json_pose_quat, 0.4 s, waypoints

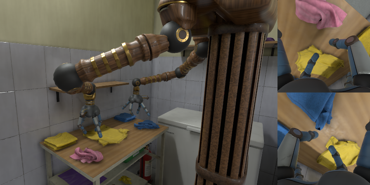R 650 -265 147, 2 0 -100, 0 100 0, 52, tips 0 -36 179, 146 0 158, 0 36 179, -146 0 158. L 651 233 147, 2 -1 -100, 26 96 -1, 52, tips 0 35 179, 146 0 157, 0 -36 178, -146 0 158. Base. Camera -196 890 592, 57 -81 -17, -82 -58 3
{"right": {"position": [0.650, -0.265, 0.147], "rotation": [0.011, -0.001, 1.000, 0.001], "gripper": 0.052, "thumb": [0.000, -0.036, 0.179], "index": [0.146, 0.000, 0.158], "middle": [0.000, 0.036, 0.179], "ring": [-0.146, 0.000, 0.158]}, "left": {"position": [0.651, 0.233, 0.147], "rotation": [0.010, 0.132, 0.991, -0.004], "gripper": 0.052, "thumb": [0.000, 0.035, 0.179], "index": [0.146, 0.000, 0.157], "middle": [0.000, -0.036, 0.178], "ring": [-0.146, 0.000, 0.158]}, "base": [0.000, 0.000, 0.000]}

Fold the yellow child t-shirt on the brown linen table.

{"right": {"position": [0.644, -0.268, 0.148], "rotation": [0.000, 0.001, 1.000, 0.002], "index": [0.146, 0.000, 0.157]}, "left": {"position": [0.645, 0.233, 0.148], "rotation": [0.002, 0.132, 0.991, -0.003], "thumb": [0.000, 0.036, 0.179]}}
